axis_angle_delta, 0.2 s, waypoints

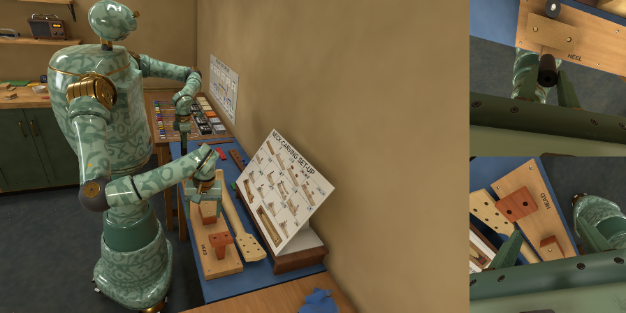R 379 -425 1059, 0 0 -100, -100 1 0, 84. L 289 49 1059, 1 0 -100, 26 -97 1, 29. Base. Camera 368 -1052 1656, 13 85 -51, 99 -11 8

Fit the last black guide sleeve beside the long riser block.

right position: 0.0 0.0 0.0
left position: -2.1 0.9 0.0; rotation: 0.32 0.17 -0.93 2.0; gripper: 0.0
base: 0.0 0.0 0.0
